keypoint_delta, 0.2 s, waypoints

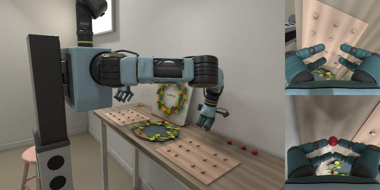R 315 358 829, -11 99 9, -60 1 -80, 18, tips 19 -16 109, 19 19 109, -19 8 109, -19 -7 109. L -120 312 1155, 0 100 0, 59 0 81, 30, tips 19 23 109, 19 -23 109, -19 -22 109, -19 23 109. Base. Camera 397, 0 22 98, 100 -1 0

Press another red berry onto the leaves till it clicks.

R426490540507499497502499513t500503498i500495497m500497497r500503497 L500500500502500504497500497t500499500i500500500m500500500r500500500 B500500500
